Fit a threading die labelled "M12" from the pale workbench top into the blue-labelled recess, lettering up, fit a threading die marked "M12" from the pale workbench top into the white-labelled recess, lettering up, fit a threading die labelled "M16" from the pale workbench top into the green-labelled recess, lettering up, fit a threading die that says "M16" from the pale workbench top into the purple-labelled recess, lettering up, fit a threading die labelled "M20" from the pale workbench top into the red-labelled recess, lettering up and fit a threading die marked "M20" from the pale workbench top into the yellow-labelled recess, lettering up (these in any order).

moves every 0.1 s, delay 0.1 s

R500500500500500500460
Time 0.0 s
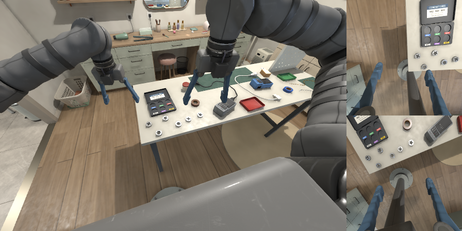C552 R528576323500600500600500507124e609531321 L440597346500600500600500507124e382549289

R497508503500500500460
R494521508500500500460
R489537515500500500460
R485550520500500500462
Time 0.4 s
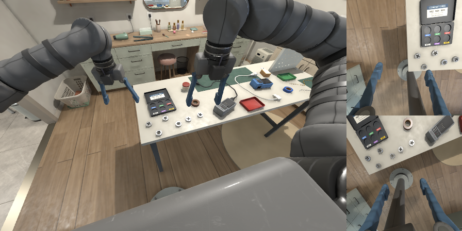C552 R527580325500600500600500507080e608533322 L440597346500600500600500507124e382549289

R482558523
R481562524
R481562524
R481562524
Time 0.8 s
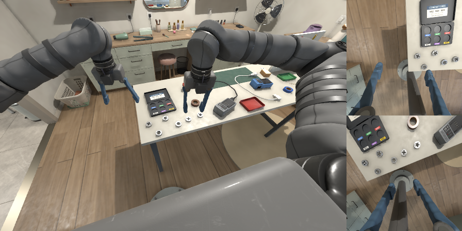C552 R521599332501600499600500507054e604541326 L440597346500600500600500507124e382549289

R481562524
R481563525
R481563525
R481563525
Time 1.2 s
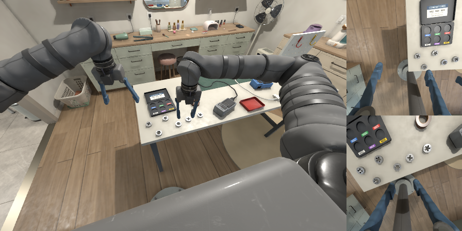C552 R515620341501600499600499507054e598551331 L441597346500600500600500507124e382549289

R482557523
R485549519
R490534513
R495519508
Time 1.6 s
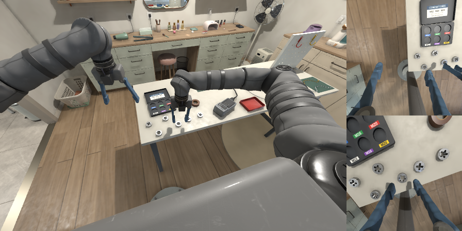C552 R509639348501600499600500507054e591561334 L440597346500600500600500507124e382549289

hold
hold
R500500500501500500500
hold
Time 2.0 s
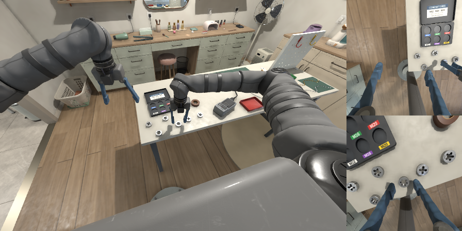C552 R508642349500600500600500507054e589564334 L441597346500600500600500507124e382549289

hold
R499508500e499508499
R499515500
R499520500
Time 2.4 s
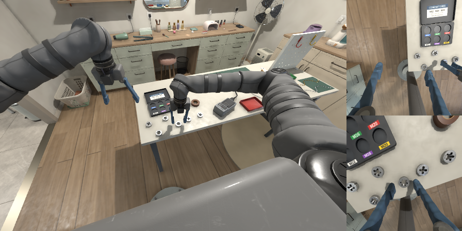C552 R508643349500600500600500507054e589564334 L440597346500600500600500507124e382549289

R500518500
R500513500
R500509500
hold
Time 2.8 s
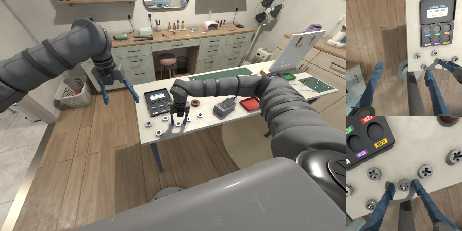C552 R508649349500600500600500507054e589568334 L441597346500600500600500507124e382549289

R500502500
hold
R500500500500500500475
hold
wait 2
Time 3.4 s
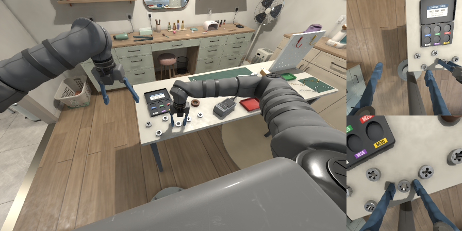C552 R508649349500600500600500507054e588569334 L440597346500600500600500507124e382549289

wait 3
R500500500500500500491
hold
hold
R500494500
R499486501
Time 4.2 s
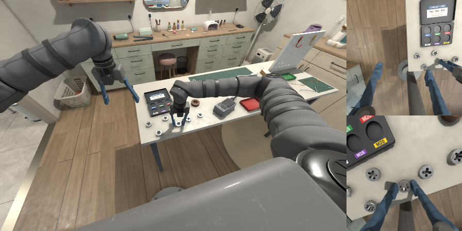C552 R508649349500600500600500507037e588569334 L441597346500600500600500507124e382549289

R496476509
R493470519
R487474534
R483481546
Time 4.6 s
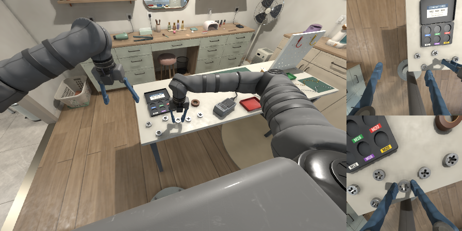C552 R506642353500600500600500507037e588565334 L440597346500600500600500507124e382549289

R480491554
R479496557
R480502557
R481506554
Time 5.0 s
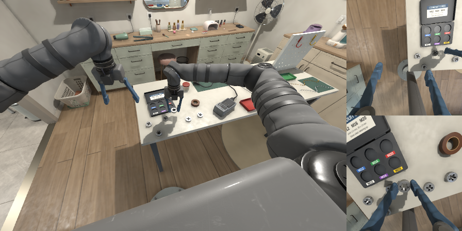C552 R500639371500600499600500507037e578561338 L441597346500600500600500507124e382549289

R485513543e466510504
R489516529
R495514515
R498508506
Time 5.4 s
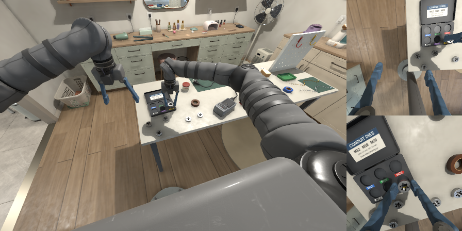C552 R495642384500600499600500506037e565563340 L441597346500600500600500507124e382549289

hold
hold
hold
R500502500
R500504500
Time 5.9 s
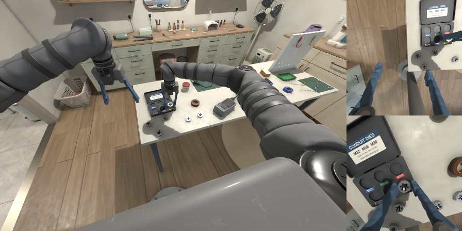C552 R495644385500600500600500507037e564565340 L441597346500600500600500507124e382549289

R499506500
R500506500
R500505500
R500504500
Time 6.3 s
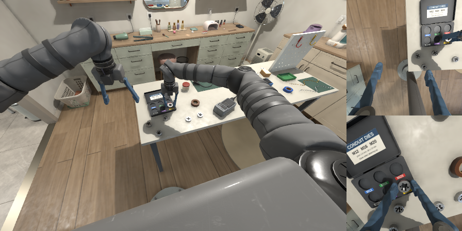C552 R495645385500600500600500507037e564565340 L440597346500600500600500507124e382549289

R500503500
hold
hold
hold
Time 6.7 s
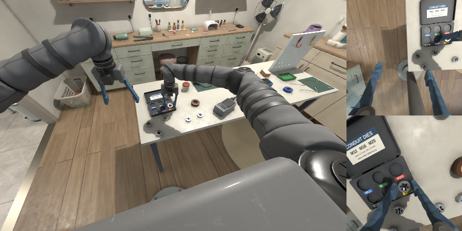C552 R495647385500600500600500507037e564566340 L441597346500600500600500507124e382549289

R500499500500500500510
R500499500500500500506
hold
hold
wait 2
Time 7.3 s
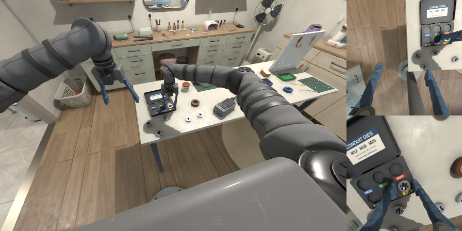C552 R495646385500600500600500507047e564566340 L440597346500600500600500507124e382549289

hold
hold
R500494500
R500487499500500500511
R497479491
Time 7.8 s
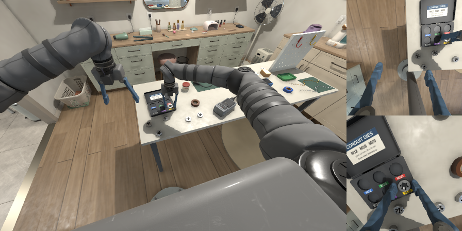C552 R495645385500600500600500507043e564566340 L440597346500600500600500507124e382549289

R494476481
R490480467
R487488457
R486497450
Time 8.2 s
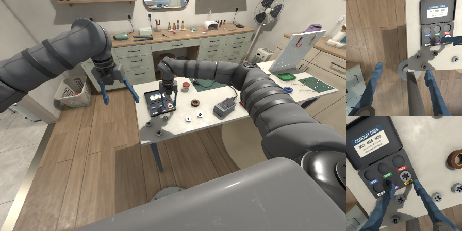C552 R493638378500600501600500507054e566562340 L441597346500600500600500507124e382549289

R486504451
R489511460
R492514472
R496512485
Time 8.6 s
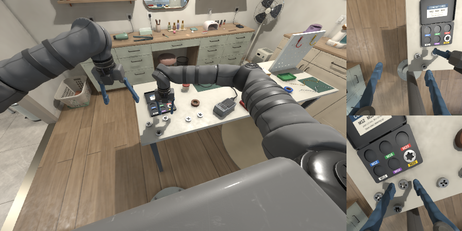C552 R488640363500600501600500507054e568562340 L440597346500600500600500507124e382549289

hold
hold
hold
hold
R499508501e499508499
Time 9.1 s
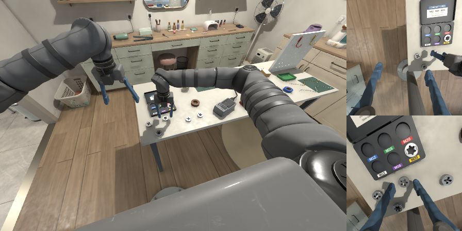C552 R487642360500600500600500507054e568564340 L440597346500600500600500507124e382549289

R499515501e498513498
R499520500
R500518500
R500513500
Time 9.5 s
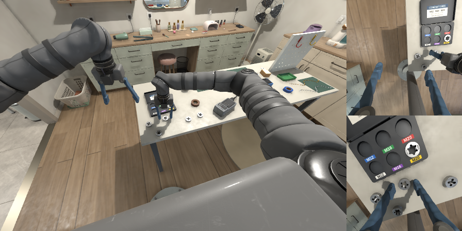C552 R487647360500600500600500507054e567568339 L440597346500600500600500507124e382549289

R501509500
hold
hold
R500500500
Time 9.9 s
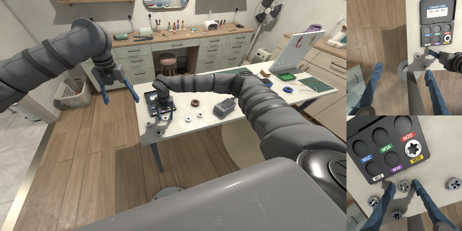C552 R487650360500600500600500507054e567570339 L441597346500600500600500507124e382549289

R500500500500500500475
hold
hold
hold
hold
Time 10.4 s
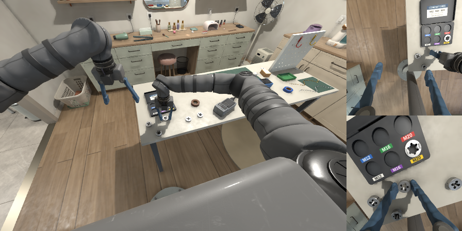C552 R487650360500600500600500507037e567570339 L440597346500600500600500507124e382549289

hold
R500500500500500500492
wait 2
R500494500
R499486502
R497474511500497500500
R493467522500495500500
R488473540500493500500
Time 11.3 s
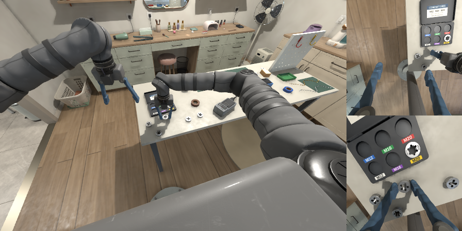C552 R487646361500600500600500507037e567567339 L441597346500600500600500507124e382549289

R485487551500492500500
R487505548500492500500
R490516535501493500500
R495515519
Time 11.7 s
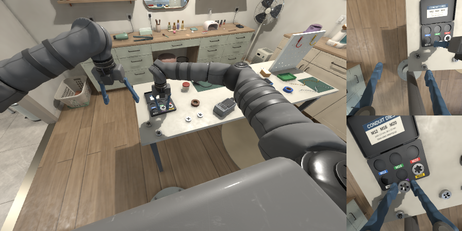C552 R483640376500600499599500516037e558562341 L440597346500600500600500507124e382549289

hold
hold
R500501500
hold
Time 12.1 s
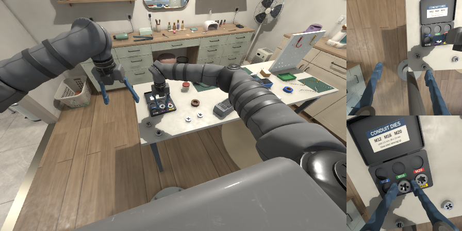C552 R482644381500600500598500520037e554564341 L441597346500600500600500507124e382549289

hold
R500502500
R499504500
R499506500
R500506500
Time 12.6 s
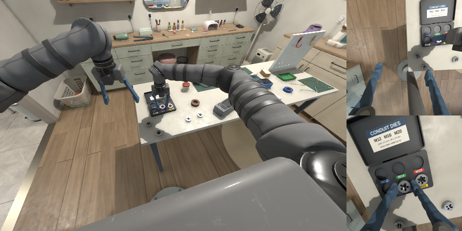C552 R482644381500600500598500520037e554564341 L441597346500600500600500507124e382549289

R500505500
R500504500
hold
hold
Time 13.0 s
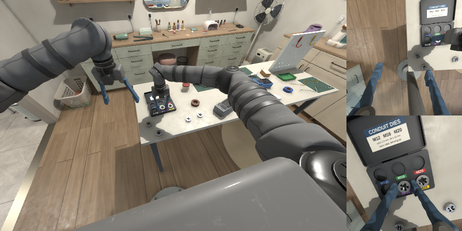C552 R482646381500600500598500520037e553565340 L440597346500600500600500507124e382549289

hold
R500500500500500500510
R500499500500500500506
hold
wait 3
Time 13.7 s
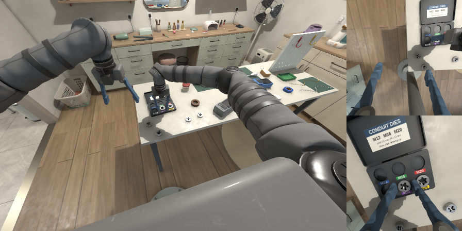C552 R481646381500600500598500520043e553565340 L440597346500600500600500507124e382549289

hold
R500493500 L487500496
R499487498500500500511 L473500492
R492479487 L455500487
R483476473e499491501 L445500484e466506467
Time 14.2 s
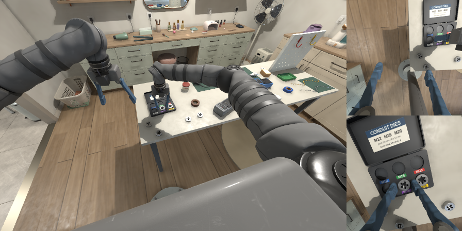C552 R481644380500600500598500520043e553564340 L435597345500600500600500506124e380549287

R474481458 L439500482e465507463
R468488448 L439500481e468507462
R464497442 L447500484
R464503442 L459500487
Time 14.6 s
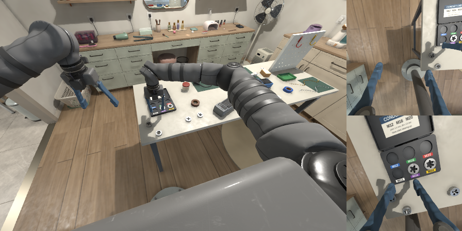C552 R473638367500600501598500520054e552562341 L415597339501600501600499506124e368551275

R470510451 L475501492
R478515463
R487513479
hold
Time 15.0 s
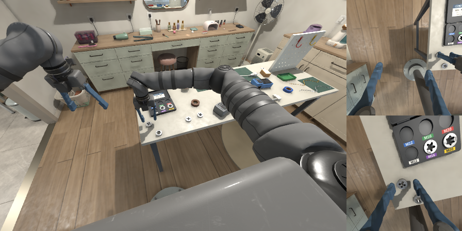C552 R463641351500600501598499520054e546564340 L407597337501600500600499507124e363552268

hold
R500500500
R500500500
hold
R500504500
R500512500
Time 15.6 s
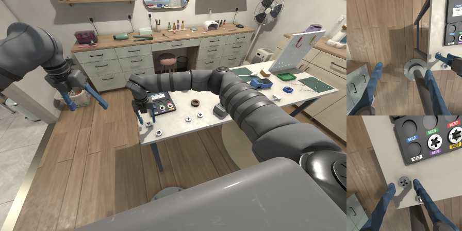C552 R462642349500600500598500520054e544566340 L407597336500600500600500507124e363552268

R500518500
R499519500
R500516500
R500511500
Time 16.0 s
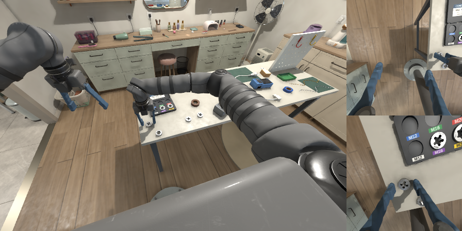C552 R462647349500600500598500520054e544568339 L407597337500600500600500507124e363552268

hold
R500503500
hold
R500501500500500500475
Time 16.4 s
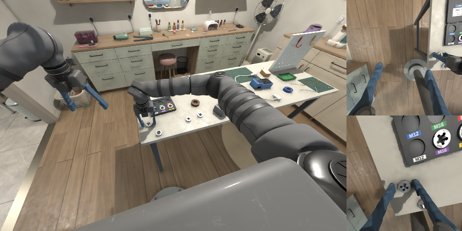C552 R462649350500600500598500520054e543570339 L407597336500600500600500507124e363552268

R500500500
hold
hold
hold
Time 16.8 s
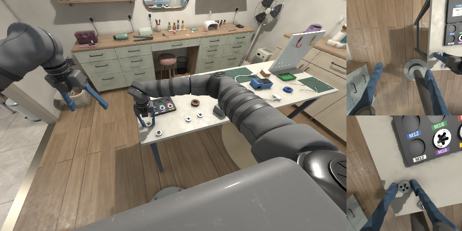C552 R462650350500600500598500520037e543570339 L407597337500600500600500507124e363552268

hold
hold
R500500500500500500491
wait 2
R500493500
R500486501
R502475509e503488503
R504470519
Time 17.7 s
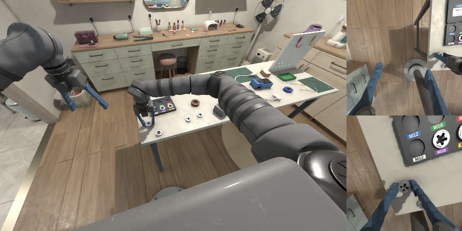C552 R462648350500600500598500520037e544569339 L407597336500600500600500507124e363552268

R508473535
R511482547
R514494554
R514503555
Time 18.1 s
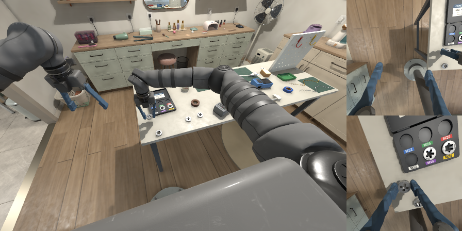C552 R464639359500600500598500520037e545564340 L407597337500600500600500507124e363552268

R511511544
R507516530
R504514514
hold
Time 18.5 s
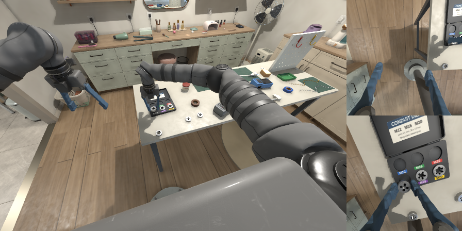C552 R468642375500600499598500520037e543564340 L407597336500600500600500507124e363552268

R500502501
hold
hold
R500502500
R499504500
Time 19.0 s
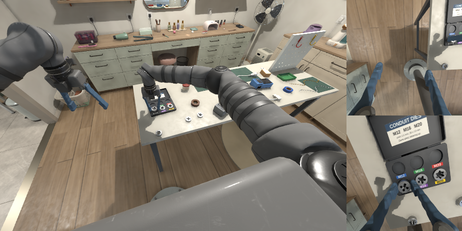C552 R468644376500600500598500520037e543565340 L407597336500600500600500507124e363552268

R499506500
R499506500
R500505500
R500504500
